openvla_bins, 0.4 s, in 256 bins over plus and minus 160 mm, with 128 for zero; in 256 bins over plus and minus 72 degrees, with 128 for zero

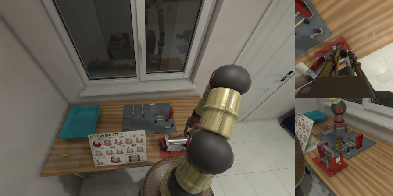R 332 288 968, -1 67 74, 91 31 -27, 31. Base. Camera 1090, 0 -67 -74

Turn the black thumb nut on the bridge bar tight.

128 128 128 129 68 62 61 128 128 128
